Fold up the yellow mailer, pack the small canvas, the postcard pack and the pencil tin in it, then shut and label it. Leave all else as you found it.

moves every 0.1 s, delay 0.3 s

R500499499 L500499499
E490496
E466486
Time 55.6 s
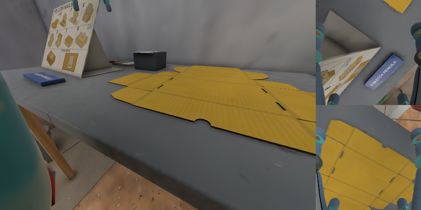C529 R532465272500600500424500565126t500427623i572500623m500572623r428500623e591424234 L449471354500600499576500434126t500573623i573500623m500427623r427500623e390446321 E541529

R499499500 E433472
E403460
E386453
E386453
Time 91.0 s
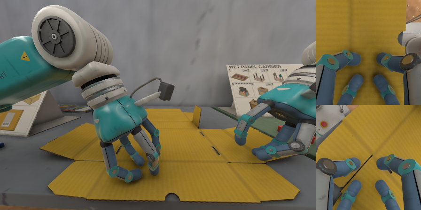C512 R549528297443582501495496600032t500477623i523500623m500522623r477500623e640475260 L495535294540592501564472429029t500523623i522500623m500481621r481500621e405509290 E500512

R501510500 Lm500492504r492500505
R500503500500500501500 Lm500491505r491500505
Rr498500501 Lm500490505r490500505
Rr497500501 Lm500489505r489500505
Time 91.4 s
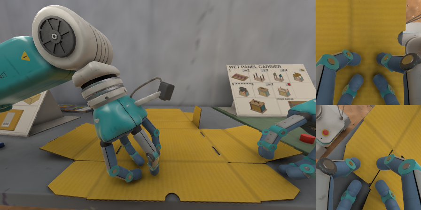C512 R555533292436577501502500600032t500477623i523500623m500522623r477500623e645474250 L495535294540592500564472429029t500523623i522500623m500481621r481500621e405508290 E500512

Rr496500501 Lm500488505r488500505
R495500499 L501509500m500487505r487500505
R491500499r495500502 L501510500r486500505
R490500499 Lm500486505r485500506
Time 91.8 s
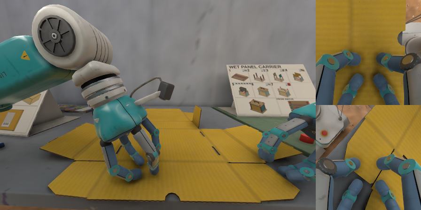C512 R555533292436577502502499600032t500477623i523500623m500522623r480500622e645474250 L495535294540592500564472429029t500523623i522500623m500481622r481500622e405508290 E500512

R492500500 Lm500485505r484500506
R493501500r497500501 Lm500484505r483500506
R493500500 Lm500483505r482500506
R494498500r500500501 Lm500482505r481500506
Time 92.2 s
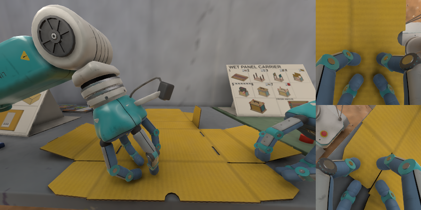C512 R553533292437577502502499600032t500477623i523500623m500522623r476500623e644475252 L494535294540592501564472429029t500523623i522500623m500481622r481500622e404508290 E500512

R495495500 Lm500481506r480500506
R495492500r503500501 Lr479500506
R494488500r506500500 Lm500480506r478500506
R493485500r509500499 Lm500479506
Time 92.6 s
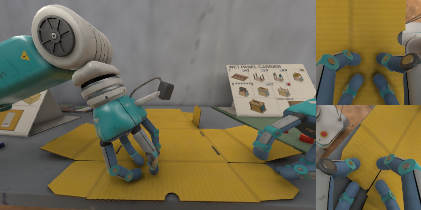C512 R552532292437577502502499600032t500477623i523500623m500522623r471500624e644475252 L494535294540592501564472429029t500523623i522500623m500481622r481500622e405508290 E500512

R490483500r512500498 Lm500478506r477500506
R486481500r516500496 Lm500477506r476500506
R482481500r519500495 Lm500476506r475500506
R477483500500499502500r524500494 Lm500475506r474500506
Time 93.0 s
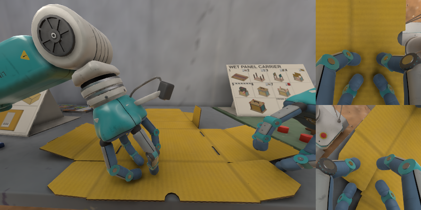C512 R550526292437577502502500600032t500477623i523500623m500522623r465500627e643473253 L494535294540592501564472429029t500523623i522500623m500481622r481500622e404508290 E500512

R473486500r528500492 Lr473500506
R470492500r527500492 Lm500476505
R470498500r514500495 Lm500476505r474500505
R471498500r504500499e484507527
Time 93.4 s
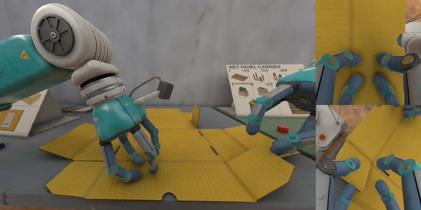C512 R545519292438578502502499600032t500477623i523500623m500522623r471500624e642472257 L494535294540592501564473429031t500523623i522500623m500479623r479500622e404508291 E500512

R470499501r498500502e480506529 Lm500475505r473500505
R470504501r495500503
R472510501r492500504
R475516501r489500505 Lm500474505r472500505
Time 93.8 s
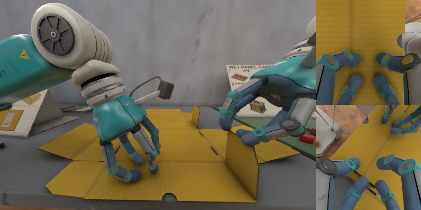C512 R532518292436577501501499600032t500477623i523500623m500522623r492500617e636475268 L494535294540592501564472429031t500523623i522500623m500479623r479500622e405508291 E500512

R479520501r487500505
R485521500r488500504
R490519500r490500503 Lm500473505
R495514500500500504500r492500502 Lr471500505
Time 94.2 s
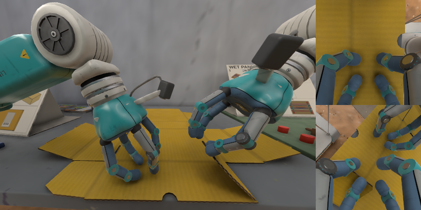C512 R520523292436577501501499600032t500477623i523500623m500522623r485500621e627480279 L494535294540592501564472429031t500523623i522500623m500479623r479500622e405508291 E500512

R500507501500500507500
R502503501500500505500 Lm500472505
R501500501 Lr471500505
R500488501500500499500r492500503
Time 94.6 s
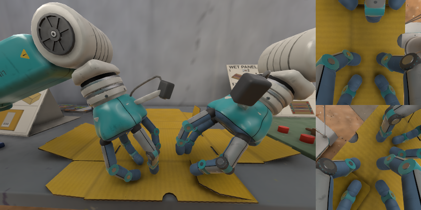C512 R517530292433574501501499600032t500477623i523500623m500522623r478500623e623487282 L494535294540592501564472429031t500523623i522500623m500479623r479500622e405508291 E500512

R501475501501499497500
R502467501505493494500 Lm500472504r470500505
R502465500510486493500r501500500
R501468501513484493500r504500499 Lm500471504
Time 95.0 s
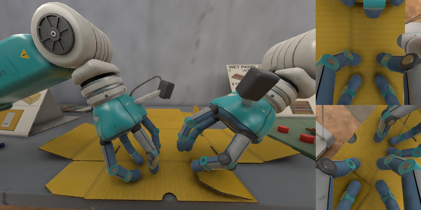C512 R517527292432573501501499600032t500477623i523500623m500522623r474500624e625487280 L494535294540592501564472429032t500523623i522500623m500478623r478500622e405508291 E500512

R501476501512485493500r505500499 L500510500498499499500
R500496500511485493500r504500499 L497501500496495498500
R498518500510483492500r502500499 L491491500494490497500m500472504
R497534500512479489500e482508514 L476488501491484496500m500478503
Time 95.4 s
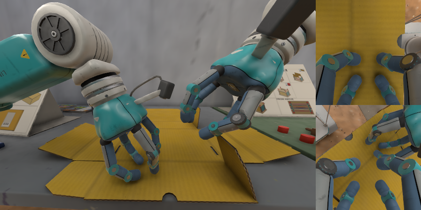C512 R518513293440580501481484597032t500477623i523500623m500522623r474500624e622476284 L495534294540591501564472429032t500523623i522500623m500477623r478500623e405508291 E500512

R497541500514477488500e480510514 L462488501488479494500m500488501r489500500
R498535499511481490500 L454492501486477493500m500499500r517500498
R499527498507488493500 L452497501486477493500m500516498r525500496
R500522499504494497500 L451500500487478493500m500522497r522500496
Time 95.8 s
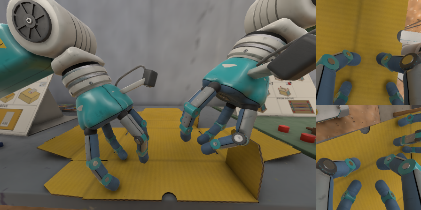C512 R517523292452588500451473583032t500477623i523500623m500522623r477500623e616475288 L488530294545589499574462445056t500523623i522500623m500454627r452500628e399508288 E500512

R500517499501498499500 L454501500488480494500m500520496r512500497
R501511499 L463503500490484494500m500512497
R500510500 L474507501492488494500m500506498
Rt500495503r496500502 L486512501496494494500
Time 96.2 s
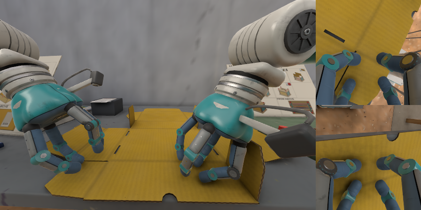C512 R517534293459591501436471571029t500480621i523500623m500522623r479500622e611481292 L464529294556583499582445486039t500523623i522500623m500471625r475500624e373509266 E500512

Rt500494504r495500503 L495514501499498494500
Rt500493504 L499509501
Rt500492504r494500503
Rt500491505r493500504 Lm500496502
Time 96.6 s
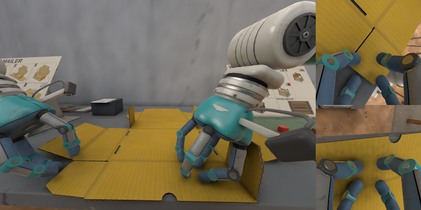C512 R517535292460592501436471571027t500482621i523500623m500522623r480500621e611481292 L457533294563578500578437499033t500523623i522500623m500477623r476500624e367509255 E500512

Rt500490505
Rt500489505r492500504 Lm500494503
Rt500488505r491500504 L505501500m500494502
R499510501t500487505r490500504 L507501500m500493502
Rt500486505 L508501500
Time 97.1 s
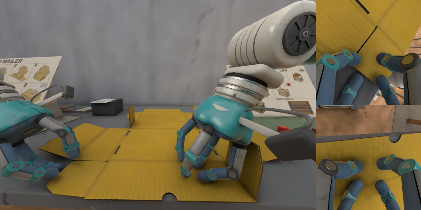C512 R517534293460592501436471571027t500482621i523500623m500522623r481500622e610481292 L457534294564577500577436499029t500523623i522500623m500481622r477500624e366511253 E500512

Rt500485505r489500504 L507501500m500493502
Rt500484505r488500504 L507501500
Rt500483505 L506501500
Rr487500505 L505499500
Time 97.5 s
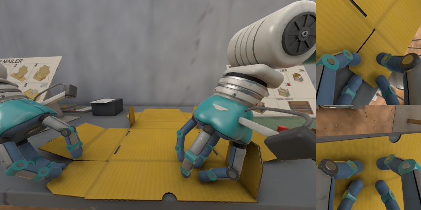C512 R517534293460592501436471571028t500481622i523500623m500522623r481500622e611481292 L459534294563577500577437499032t500523623i522500623m500478623r477500624e367511255 E500512

Rt500482506r486500505 L505496500
Rt500481506r485500505 L505492500m500500501
L505489500
Rt500480506r484500505 L506485500m500506499
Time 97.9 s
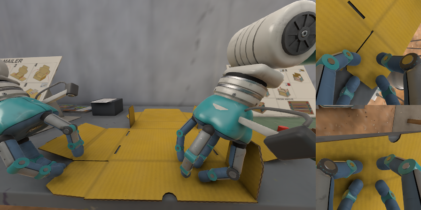C512 R517534293460592501436471571028t500481621i523500623m500522623r481500622e610481292 L459533294563577500577437500037t500523623i522500623m500473624r477500624e368511256 E500512

R500511500r483500504 L509483500m500508499
L513482500m500511498
Rt500480505r482500504 L517481499m500515497
L522483499m500520495
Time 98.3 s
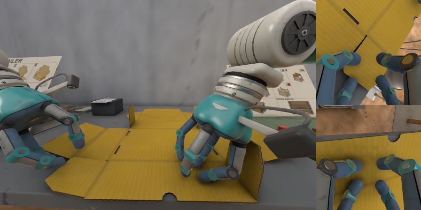C512 R517534293460592501436471571029t500480622i523500623m500522623r480500623e610481292 L461528294563577500577437500043t500523623i522500623m500467626r477500624e368509258 E500512

Rt500480505r482500504 L526486499m500524494
Rt500480505 L531491499m500529492
Rr483500504 L534497499m500528492
Rt500482505 L533501499m500512497
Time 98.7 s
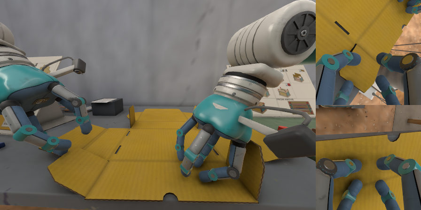C512 R518534293460592501435471571030t500479622i523500623m500522623r479500623e611481292 L466520294562579500579438500049t500523623i522500623m500460626r477500624e372506265 E500512

L531501499m500502501
Rr483500504 L531504499m500497503
Rt500483505 L529509500m500494504
L526515500m500492504
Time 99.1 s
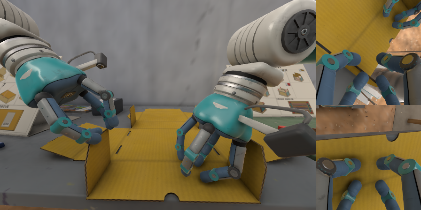C512 R517534293460592501435471571031t500478622i523500623m500522623r477500623e610480292 L478518294563577500577437499018t500523623i522500623m500491617r477500624e380507275 E500512

L522519500m500490504
L515521500m500490504
Rt500484505 L510520501500500499500m500490503
L505514501499500496500m500492502
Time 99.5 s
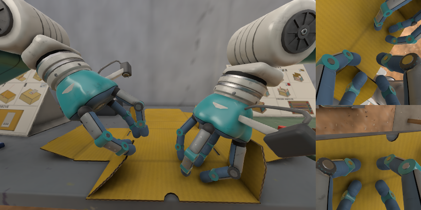C512 R517534293460592501436471571031t500478622i523500623m500522623r477500623e610480292 L491524293564577500577436499023t500523623i522500623m500487620r477500624e391511282 E500512

L500507501500500493500m500493502
L498503501500500495500m500494501
Rt500485505
Rr483500505 Lm500491502
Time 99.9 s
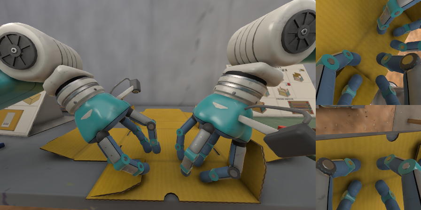C512 R517534293460592501435471571031t500478622i523500623m500522623r477500623e610480292 L495531293567574499574433500030t500523623i522500623m500479623r477500624e394517280 E500512

Lm500491503
Lm500490503
Rt500486505
L500499500m500489504
L499488500500500501500m500488504
Rr482500504 L499476501501501503500
L499468501506507505500
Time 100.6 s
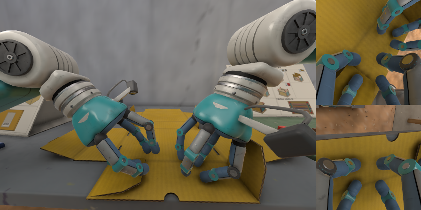C512 R517534293460592501435471571031t500478623i523500623m500522623r478500623e610480292 L494531294569572499572431500030t500523623i522500623m500480622r477500624e392519278 E500512

Rt500487504 L498466500511513507500m500498500
L498468501514517508500m500505499
L498472503515519507500m500507498
L497482505515521506500m500507498
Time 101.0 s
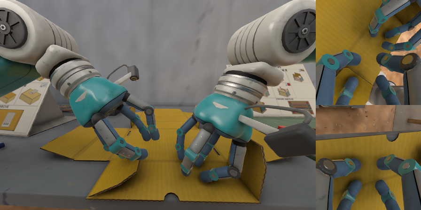C512 R517534293460592501435471571031t500478623i523500623m500522623r478500623e610480292 L494522293566575499575434494040t500523623i522500623m500470626r477500624e394512283 E500512

R499511500 L496492507514522504500
R497503503 L496497508514521504500
R495492507499501499500t500483504i503500500m500504500r478500503 L495496507514520502500t500504500i505500500m500497500r497500500
R491481515500501497500t500476501i512500500m500513500r470500500 L489493504510513493500t500512500i513500500m500488500r488500500
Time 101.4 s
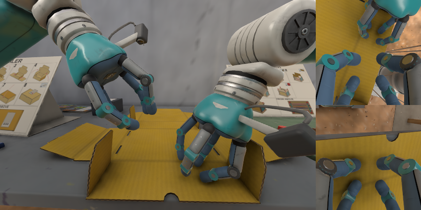C512 R517534293460592501435471571031t500478623i523500623m500522623r478500623e610480292 L493511294557582500575448458035t500523623i522500623m500475624r477500624e397499291 E500512

R488473522500501494500t500477497i520500499m500520500r469500495 L482489500505506483500t500520500i520500500m500480500r480500500
R485477530500500490500t500484497i525500500m500526500r484500496 L477487497502502477500t500524500i525500500m500475500r475500500e463532463
R484487537500500487500t500485498i528500500m500528500r489500498 L478487495501501474500t500525499i527500499m500473499r473500499
R485497536500500485500t500482499i528500500m500528500r487500500 L482490491502502475500i520500499m500481499
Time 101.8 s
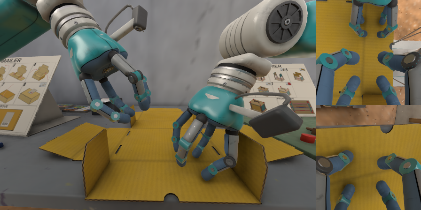C512 R515528297464593501435474571058t500458626i529500624m500529623r454500626e604475295 L489508297561579500557456430047t500531624i529500623m500470624r471500624e390500286 E500512

R486503530500500484500t500484500i524500499m500524499r485500500 L486492487505505477500
R489507523501500485500m500515499r489500500 L491496484510507479500
R492510516501501487500t500495500 L495499483514509480500t500501500
R496506507501501492500 L498501481515510481500
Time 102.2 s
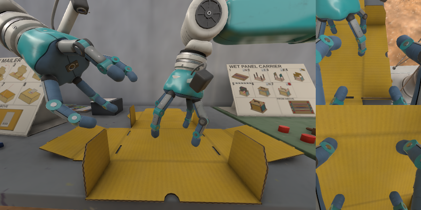C512 R509524311481598500431487571106t500439623i558500624m500558624r438500623e591470300 L481503295583555500538442428098t500556623i555500623m500445624r445500624e380512272 E500512

R499501501 L499502479516510481500
R500499500500500500500 L500503479516510481500
R500501500 L500505480516510482500
R500511501 L499511484517509486500
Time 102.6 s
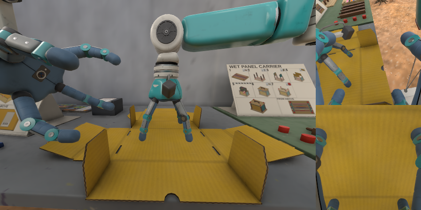C512 R506528319500600500430500572126t500428623i573500623m500573623r427500623e576469302 L479502287596527495510449414105t500559623i560500623m500441623r441500623e379528255 E500512

R500520503 L499518486517506490500
R500523504e496510501 L500522490515503494500
R500521503 L500521494512501497500
R500512502 L499513497507501499500
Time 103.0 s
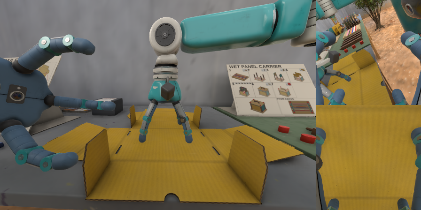C512 R506530319500600500430500572126t500427623i573500623m500573623r427500623e576470302 L479505279599504485486472405105t500559623i560500623m500441623r441500623e387542240 E500512

R501510501
Rr501500501 L500500502
Rt500502501r502500501
Rt500503501i499500501
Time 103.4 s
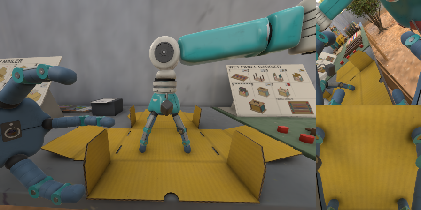C512 R506536321500600500430500572126t500426623i573500623m500573623r426500623e575473303 L478513276598500482482491402105t500559623i560500623m500441623r441500623e391547232 E500512

hold
Ri498500501 L500499502
Rt500504502r503500501 L500498503
hold
Rt500505502
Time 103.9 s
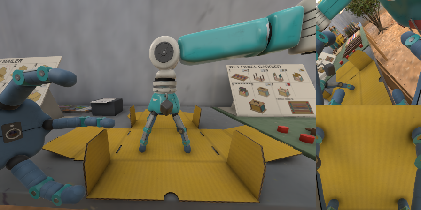C512 R506536321500600500430499572126t500426622i574500623m500573623r426500623e575473303 L478513276598500482482491402105t500559623i560500623m500441623r441500623e391546232 E500512

hold
Ri497500501
Rt500505502r504500502 Le494496500
Rt500506502 L500499500501500500500e481487504
Rm500499501 Le472479508
Le471476510
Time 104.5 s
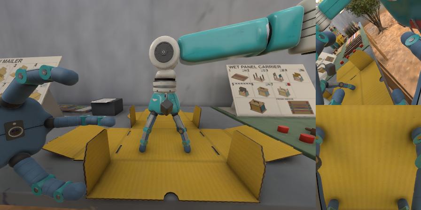C512 R506536321500600500430500572126t500426622i574500623m500573623r426500623e575473303 L478513277598500482482491402105t500559623i560500623m500441623r441500623e391546233 E500512

Rt500506503 Le474475510
Rr505500502 Le477474511
Rt500507503i497500502m500499500 Le479474511
Le485480509
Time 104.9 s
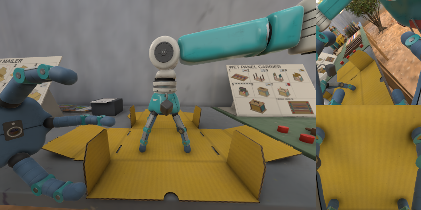C512 R506536321500600500430500572126t500426622i573500623m500573623r426500623e575473303 L478513276598501482482491402105t500559623i560500623m500441623r441500623e380538236 E500512

Ri496500502
hold
Rt500507502
Rr505500502
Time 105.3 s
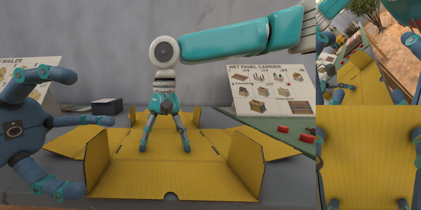C512 R506536321500600500430500572126t500426623i573500623m500573623r427500623e575473303 L478513277598501482482491402105t500559623i560500623m500441623r441500623e372528241 E500512

hold
Rt500508503 L501501505
L503503513499501500500
Ri495500501r506500502 L503500518497501500500
L503493519494499501500
